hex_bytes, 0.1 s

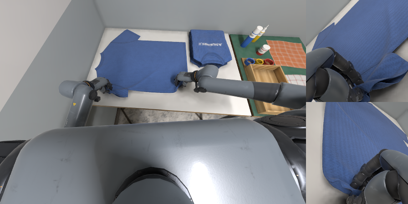R 178 613 363, -2 100 2, -82 -3 57, 7, tips 17 34 124, 24 57 124, 6 59 124, -13 57 121. L -277 565 298, 1 100 3, -33 3 -94, 0, tips 16 -44 121, 25 -58 124, 6 -58 123, -13 -54 121. Base. Head -3 69. Camera 630, 0 93 36, 100 0 0

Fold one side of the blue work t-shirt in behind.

800800800800800800FFF80D87F7D27F27B77EA8007D97F77FF7F07FD800800800800800800FFF800800800800800800800800800800800800800800800800800
